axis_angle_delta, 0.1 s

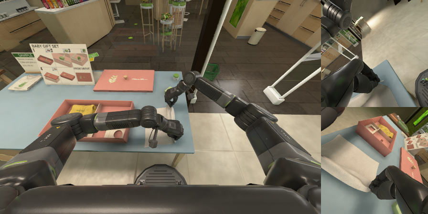R 500 -70 70, 1 -7 -100, 0 100 -7, 0, tips 14 47 123, 22 50 125, 3 48 126, -12 47 122, -27 49 109. L 285 -79 63, -1 -11 -99, 1 99 -11, 0, tips 12 -45 123, 21 -48 125, 3 -53 126, -13 -47 121, -28 -49 109. Base. Head 0 52. Camera 75 -1 615, 60 0 -80, 0 -100 0

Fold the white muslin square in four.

right position: 0.1 -2.0 -1.2; rotation: 0.95 0.01 -0.30 1.9; thumb: 0.5 2.7 -1.4; index: -0.3 -1.8 -0.9; middle: 0.2 -1.0 -0.5; ring: 0.0 0.0 0.0; little: 0.0 0.1 0.0
left position: 0.1 -1.7 -1.0; rotation: 1.00 0.01 0.03 2.2; thumb: 0.7 -2.7 -1.5; index: -0.2 1.7 -0.8; middle: 0.2 1.1 -0.5; ring: 0.0 0.0 0.0; little: 0.0 -0.1 0.0
